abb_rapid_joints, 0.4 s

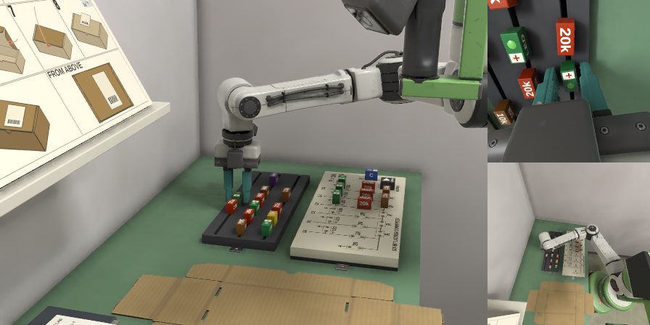R joints 72 83 -98 101 82 -83 -66, 813 -263 15, 0 0 -100, 99 10 0, 29. Torso joints 366. Base. Camera 439 1061 530, 25 -92 -30, -96 -26 0
MoveAbsJ [72.0,83.2,-98.0,101.0,81.6,-83.4,-66.0], vmax, fine, tool0;
g_MoveTo 28.6;
Set_torso [365.5];
Set_base [0.0,0.0,0.0];

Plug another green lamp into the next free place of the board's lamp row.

MoveAbsJ [71.9,83.1,-98.0,101.0,81.6,-83.4,-66.0], vmax, fine, tool0;
g_MoveTo 0.0;
